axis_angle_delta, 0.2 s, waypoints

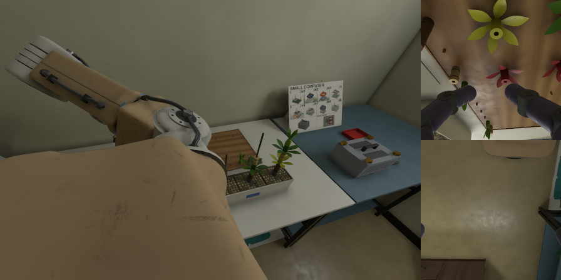R 366 -182 307, 0 0 -100, 0 100 0, 126, tips 0 -74 146, 0 74 147. L -114 631 129, 50 -6 -86, 10 99 -1, 28, tips 0 22 146, 0 -22 146. Base. Head 77 40. Camera 36 85 615, 17 74 -65, 97 -23 0

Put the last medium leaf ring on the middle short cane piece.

right position: 0.0 0.0 0.0; rotation: -0.99 0.11 -0.01 0.1; thumb: 0.0 0.0 0.0; index: 0.0 0.0 0.0
left position: -3.2 0.8 -2.4; rotation: 0.05 0.06 1.00 6.7; gripper: 2.8; thumb: 0.0 0.0 0.0; index: 0.0 0.0 0.0
base: 0.0 0.0 0.0
head: -0.1 0.0
